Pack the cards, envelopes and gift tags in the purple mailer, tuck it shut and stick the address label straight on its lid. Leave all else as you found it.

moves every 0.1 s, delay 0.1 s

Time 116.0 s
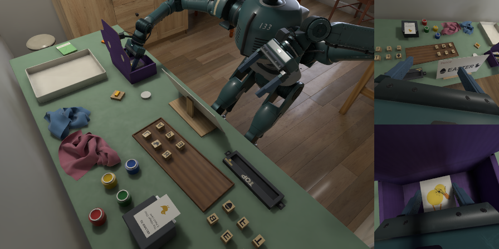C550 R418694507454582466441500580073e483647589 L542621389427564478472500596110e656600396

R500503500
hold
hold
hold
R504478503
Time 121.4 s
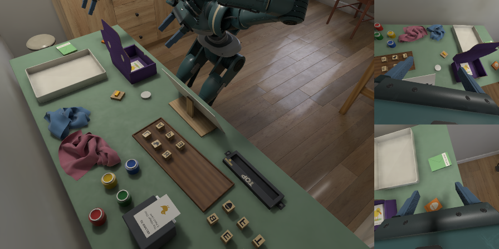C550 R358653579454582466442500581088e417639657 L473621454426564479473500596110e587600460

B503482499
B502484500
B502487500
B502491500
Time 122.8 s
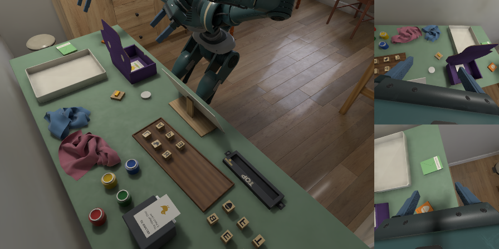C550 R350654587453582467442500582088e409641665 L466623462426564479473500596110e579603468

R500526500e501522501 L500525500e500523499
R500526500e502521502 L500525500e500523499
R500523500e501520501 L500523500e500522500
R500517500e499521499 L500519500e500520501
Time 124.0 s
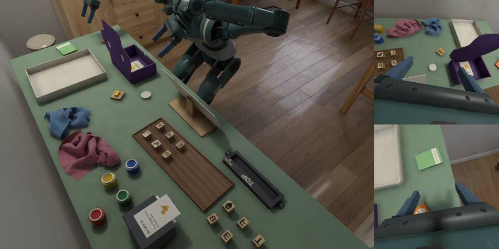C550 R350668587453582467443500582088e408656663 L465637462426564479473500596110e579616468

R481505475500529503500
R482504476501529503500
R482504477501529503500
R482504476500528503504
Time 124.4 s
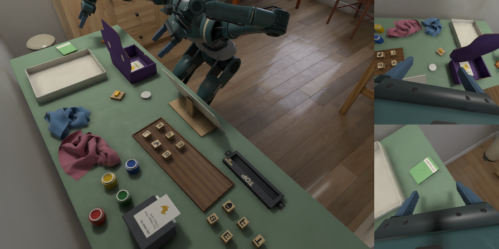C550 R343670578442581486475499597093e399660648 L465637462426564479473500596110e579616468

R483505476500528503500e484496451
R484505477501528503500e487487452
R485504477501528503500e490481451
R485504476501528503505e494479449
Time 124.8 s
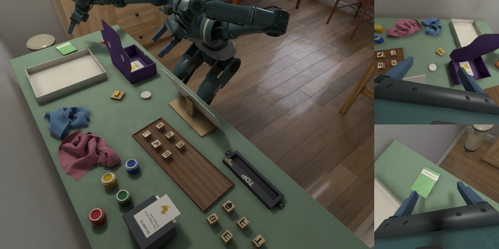C550 R336672568439579512517498599097e392658627 L465637462426564479473500596110e579616468

R485505476501528503500e498479444
R486505477501528503500e503480441 Le500500500
R488504480500524503500e508483445
R490503483500519502500e512485450
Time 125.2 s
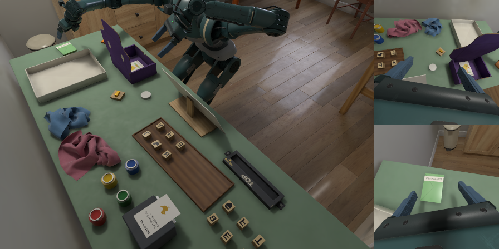C550 R329674557448575540559498581102e393648598 L465637462426564479473500596110e579616468

R491503485500516502500
R495502489500511502503
hold
hold
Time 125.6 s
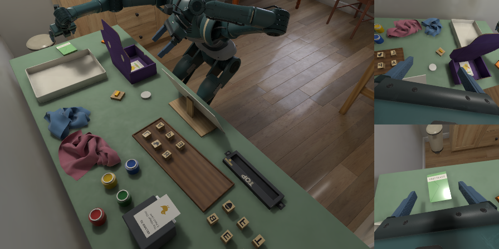C550 R327674552455574550574500567105e398645583 L465637461426564479473500596110e579616468

hold
R499502500500500499500
hold
hold
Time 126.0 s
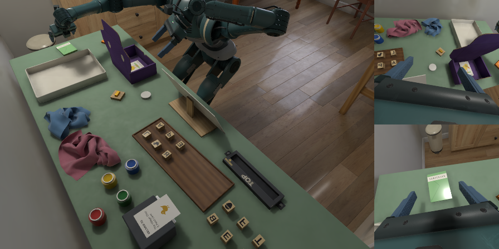C550 R327675552455574550574500567105e398645582 L465637462426564479473500596110e579616468

hold
hold
R492513509500500500497
R484527519500500500496
R480535525
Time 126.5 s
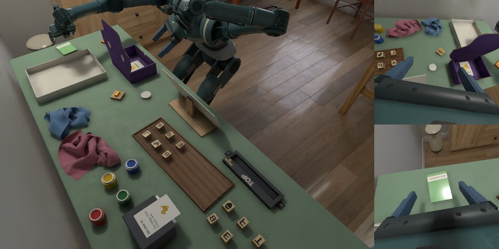C550 R325678554456574550574499567101e397648584 L466637462426564479473500596110e579616468

R481533524
R485528519
R489524513
R493520508
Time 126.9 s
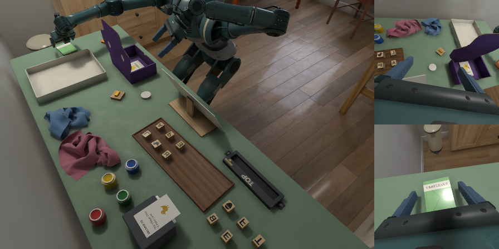C550 R317691563456574550574499567101e396653588 L465637462426564479473500596110e579616468

R495516505
R498510503
hold
hold
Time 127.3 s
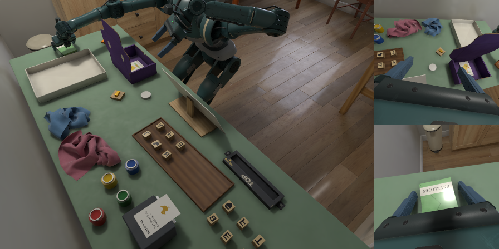C550 R315697565455574550574500567101e396655588 L466637462426564479473500596110e579616468

R500501500500500500467
hold
R500501501500500499500
hold
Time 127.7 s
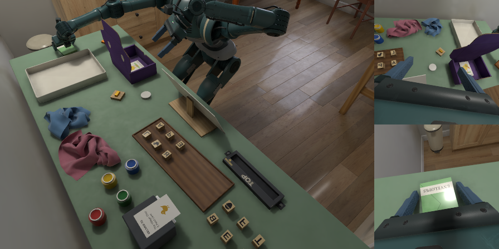C550 R315697565455574550574501567088e396655588 L465637462426564479473500596110e579616468

hold
hold
hold
hold
R504479503
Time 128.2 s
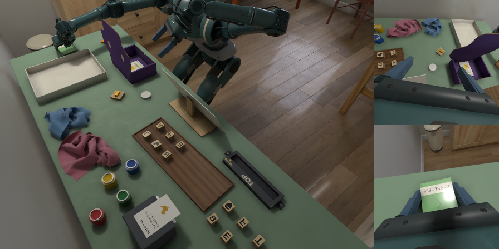C550 R315697565455574550574500567077e396655588 L465637462426564479473500596110e579616468

R508457506
R510444507
R510449506
R506468504
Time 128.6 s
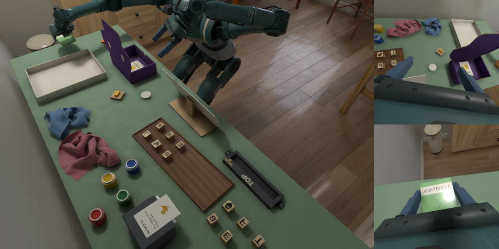C550 R318680568455574550574500567077e394649594 L465637462426564479473500596110e579616468

R502488502
hold
R499500500
R500499499
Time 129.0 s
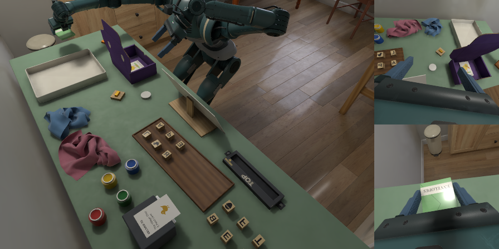C550 R319674568456574550574500567077e393645596 L465637462426564479473500596110e579616468

B499500500
B490500500
B475499501
B460498502
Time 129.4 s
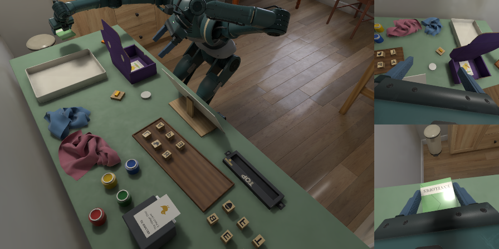C550 R322675570456574550574499567077e397645599 L468637464427564479473500596110e583616470

B452497502
B452497501
B460497501
B475498501
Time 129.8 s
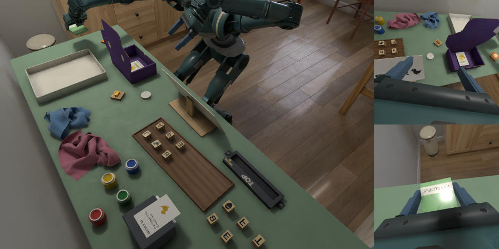C550 R336674581455574550574500567077e408645608 L483637475426564478472500596110e595616480

hold
hold
hold
hold
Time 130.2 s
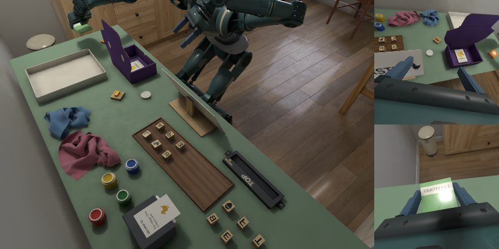C550 R339675583455574550574500567077e413645612 L486637478426564478472500596110e600616485

hold
hold
R515499492500494500500e497497518
R531499484500487500500e494497530
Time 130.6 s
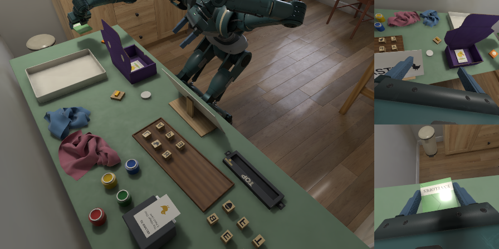C550 R341674582454574548572500570077e412645614 L486637477426564478472500596110e600616484

R541498480500483500500e496498534
R545499478500482499500e498495526
R548498476500481499500e500487521
R549498475500480499500e501484515
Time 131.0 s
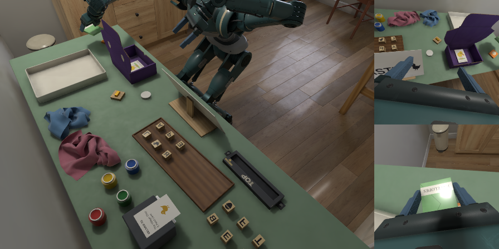C550 R359673573442574534551500586077e411642626 L486637478426564478472500596110e600616485

R549499475500480499500e502483510
R549499475500480499500e502485505
R549498475500480499500e503483501
R550499475500480499500e503485497
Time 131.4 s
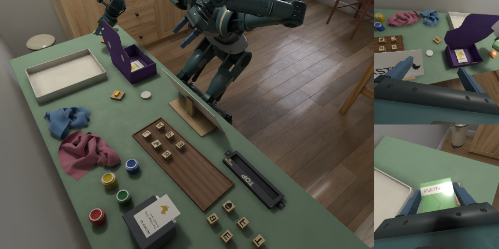C550 R377673564435574519528500596077e412637629 L486637478426564478472500596110e600616485

R549499473500480499500
R546499471500480499500
R542499467500480499500
R538501463500480499500
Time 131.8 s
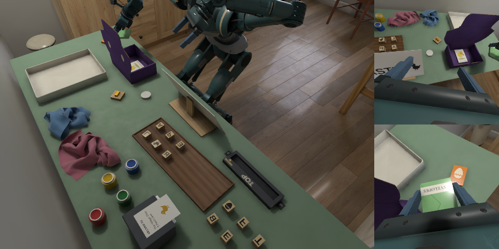C550 R399672551433574497495500600077e413633624 L486637478426564478472500596110e600616485

R533502458500480500500
R528503453499480500500e505498472
R525503450499480500500
R523503448499480500500
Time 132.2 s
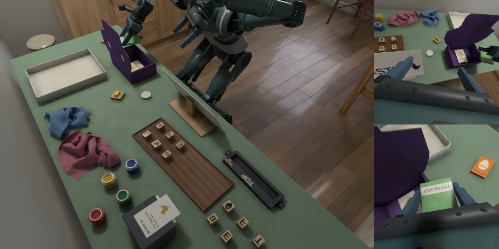C550 R412673532437574478467500594077e415632612 L486637478426564478472500596110e600616485

R522504447500479499500
R521504446500479499500
R517502458499484500500
R509501479
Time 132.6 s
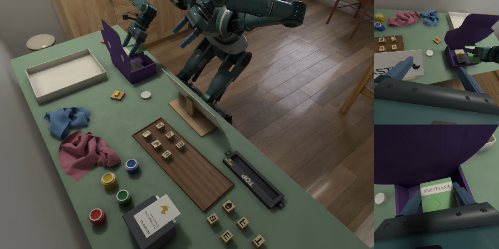C550 R420675513445575463444499583077e418634602 L486637478426564478472500596110e600616485

R501499495499498500500
hold
hold
R493511495
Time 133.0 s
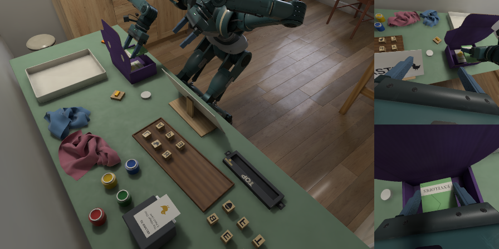C550 R421675510446575461441500581077e419635600 L486637478426564478472500596110e600616485

R487522490
R490533492e499515496
R496535497e499515497
R500531499e499514498
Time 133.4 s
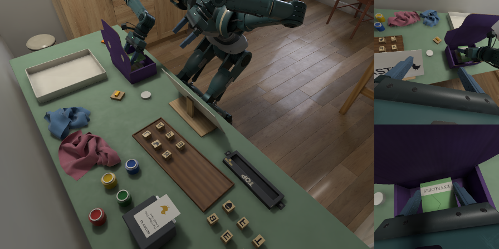C550 R417687507446574461441500581077e419640598 L486637478426564478472500596110e600616485

R501522500500500500517
R501511500
R501504500
hold
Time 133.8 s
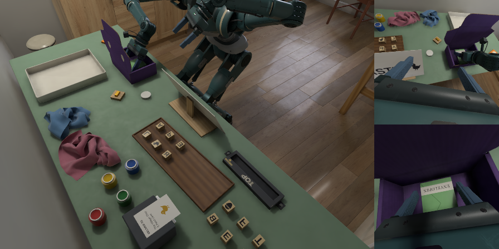C550 R418693507446574461441500581094e419643597 L486637478426564478472500596110e600616485

hold
hold
R504478503
R508457507
R511451515500499500500
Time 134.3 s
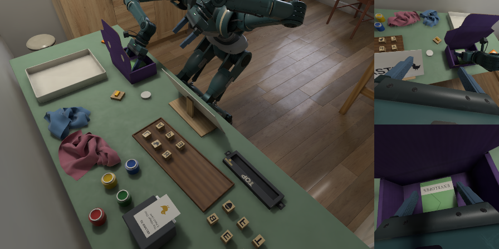C550 R418690507446575461441500581094e419642597 L486637478426564478472500596110e600616485

R510462522500498500503
R499476533499496501500
R487488542499494501500e487493550
R478496547499493501500
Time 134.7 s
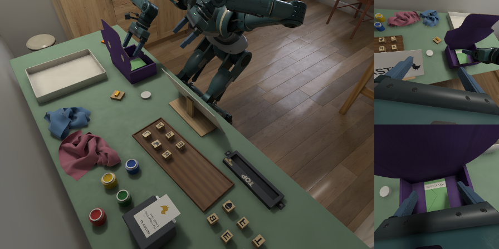C550 R421673516447574458439500579097e416634606 L486637478426564479472500596110e600616485

R475498548499492501503
R475500548499492501500
R474500548499493501500
R472501546499493501500
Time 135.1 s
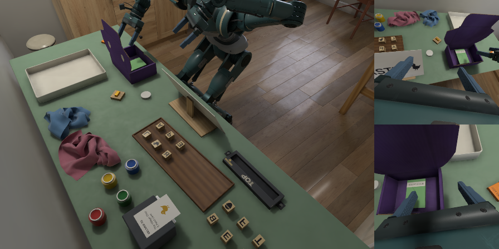C550 R411672536451572451430501571100e412636633 L486637478426564479472500596110e600616484

R471501545499492502500e514513565
R469503544498492502500e520511561
R468503544498492501503
R467503543499492501500
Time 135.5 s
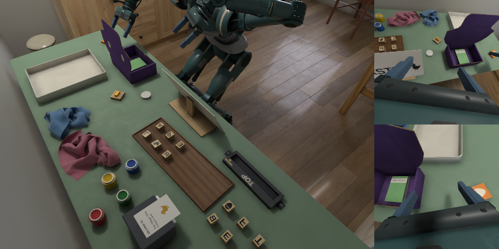C550 R397673558456569443422501562100e419643666 L486637478426564479472500596110e600616484

R467504542499492501503
R466504542499493501500
R468503540499493502500
R480502525
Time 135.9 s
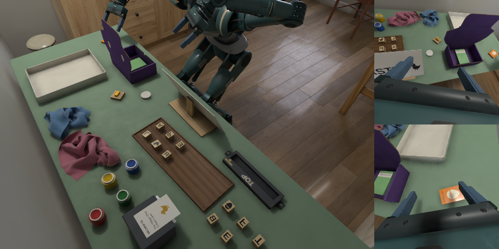C550 R383674576461568437415501553104e429647682 L486637478426564479472500596110e600616484

R493501509500498501500
hold
R500500500500500500500
hold
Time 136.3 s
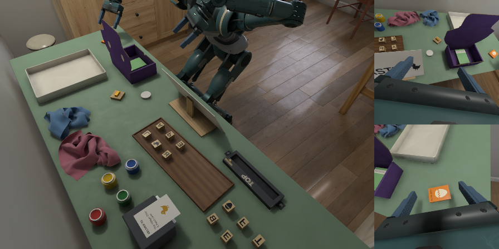C550 R379675580463567436414500550104e431648683 L486637478426564478472500596110e600616485

R500503499
R498516495
R497529490500500500496
R496536488
R496534488
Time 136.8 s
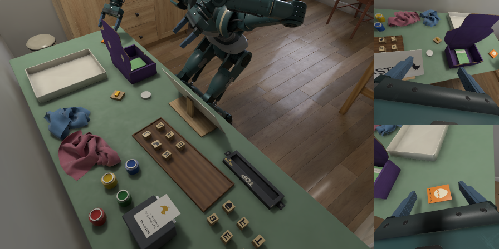C550 R378683577463567436414500550100e428649681 L486637478426564478472500596110e600616485

R496528491
R497520493
R497516495
R497514496
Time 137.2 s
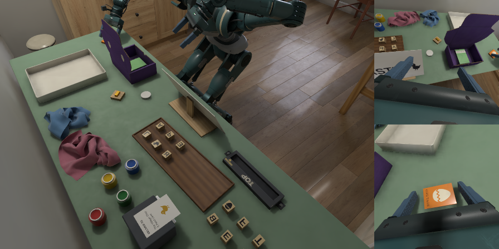C550 R377694573462567436414500550100e426651677 L486637478426564478472500596110e600616485

R498509497e497499497
Re498498498
hold
R500500500500500499468
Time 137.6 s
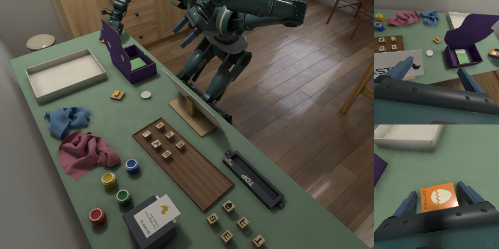C550 R376697572462567436414500551100e425651677 L486637478426564478472500596110e600616484

hold
R500500500500500500500
hold
hold
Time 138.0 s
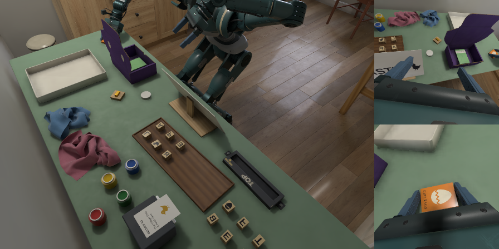C550 R376697572463567436414500551080e425651676 L486637478426564478472500596110e600616485

hold
hold
hold
R504479503
R507459505
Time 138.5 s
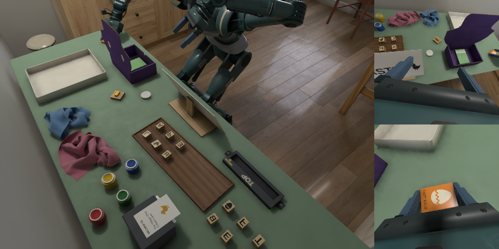C550 R377694573463567436414500551079e426650677 L486637478426564478472500596110e600616485

R511450503500501500500
R512455497500502500500
R515461487500503500500
R519467478500504500500e488487482
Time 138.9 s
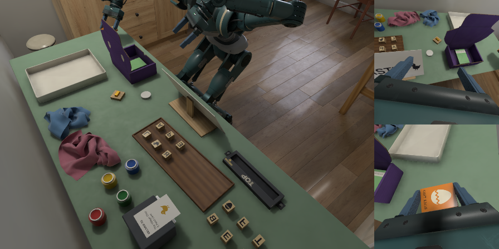C550 R382675572461567437415500553079e426647678 L486637478426564478472500596110e600616485

R522474469500505500500e483485473
R524477464500506500500e481482467
R525479462500507500500e480483460
R525480461500507501500e481483456
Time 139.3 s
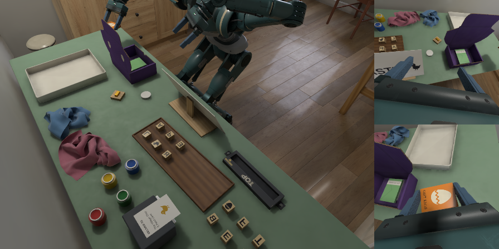C550 R391665560457567440419500559079e421642669 L486637478426564478472500596110e600616485

R525486461500507500500e484482453
R525491461500507500500
R526498462500507500500
R526504462500507500500
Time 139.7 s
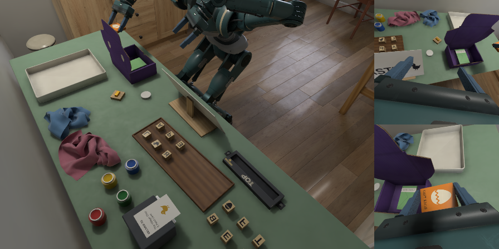C550 R403660541449567446427500568079e413633644 L486637478426564478472500596110e600616485

R526512461500507500500
R526518461499507500500e500496445
R526521462499507500500e504498445
R525521462500506500500e508501444
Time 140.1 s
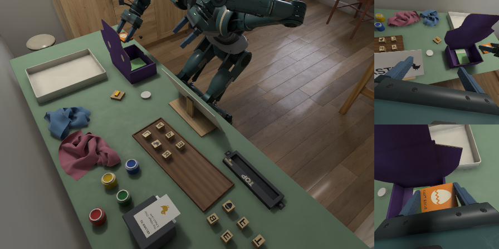C550 R414667525444567451434500576079e414631620 L486637478426564478472500596110e600616485

R526521462500506500500e512504444
R525520464500506500500
R516513478500504500500
R505504492
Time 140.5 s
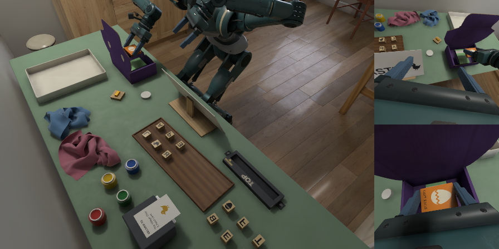C550 R424674511440567456441500581079e419633600 L486637477426564478472500596110e600616485

hold
hold
R491508494
R483518488
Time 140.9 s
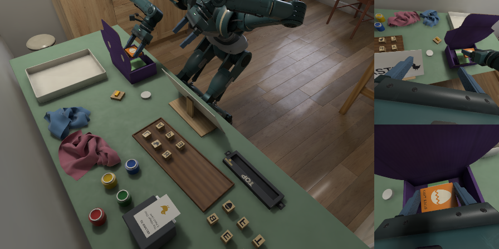C550 R424675511440567456441500581079e419633600 L486637478426564478472500596110e600616485

R484527489
R491530493
R496527497
R498522499500500500515
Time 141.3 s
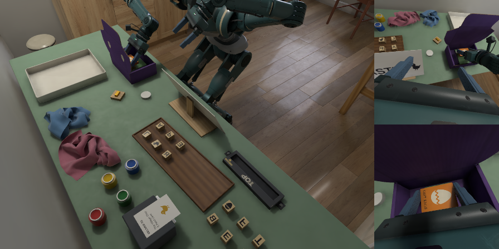C550 R418686507440567456441500581079e418639598 L486637478426564478472500596110e600616485

R500512500
hold
hold
hold
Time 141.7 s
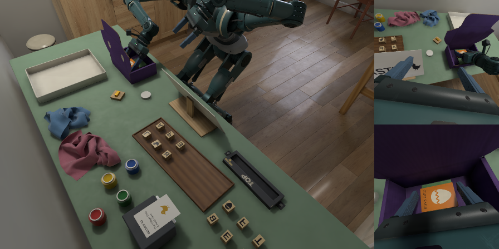C550 R418690507440567456441500581094e418643598 L486637478426564478472500596110e600616485

hold
hold
hold
R500499500
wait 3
R505480503e501485502 L502507504500508505484
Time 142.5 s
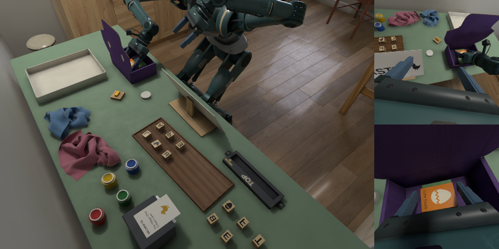C550 R418690507440567456441500581094e418643598 L486637478426564478472500596110e600616485

R510462507 L504514508500515509468
R513462508 L504515508500515509500
R512476510500499500500 L500511509499512506500
R511483511 L499509508499510505500e472575480
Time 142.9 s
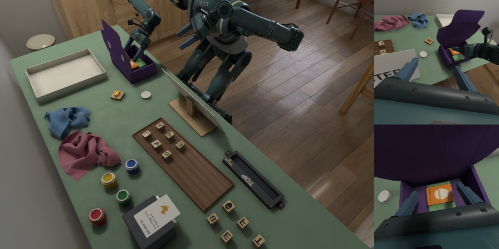C550 R422677510440567456440500580094e419635600 L487642481417555493491499600078e599645475

R512482511499498500490 L501509506500509505484e473570488
R508473513499492500500 L498511504500511505500
R502460516497485500480 L493512505499516505486
R497453518496480501500 L485510503498518502500
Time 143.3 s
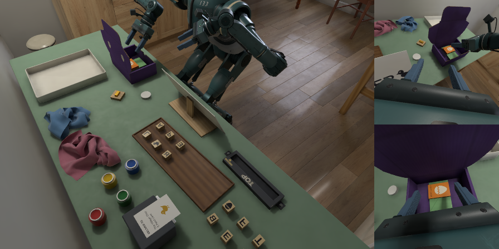C550 R426665516446566447431502573075e416630609 L486646483413549508509500600055e590669472

R495452517496477501488 L479508497497518499495e482496491
R495457515497479501500 L475504494496515496500e463500485
R495463513497482500500 L473502494496514495500e446511485
R496468511497484500490 L472501493495512494494
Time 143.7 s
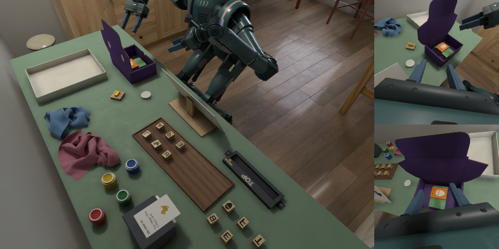C550 R424649522461562432414503552063e414628625 L477649482418552524530503595050e582669468

R495463513497483501500 L468500491495513492500
R493458515497479501489 L462500489494515490495
R488458514496477501500 L457499487493517490500
R483464512496476500494 L456499487492518490494
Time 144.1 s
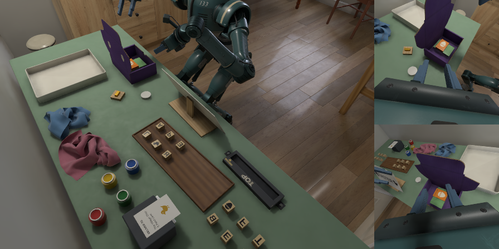C550 R421630529485558420403505522043e414629639 L461649477434566537553505585039e549666463

R477472507496476501500 L457499486492517489500
R471480503496477501495 L458499487493517489495e441460514
R470488500496480501500e498507494 L463499488494514491500e452458516
R473495498497484501500e497507485 L471499489495511494500
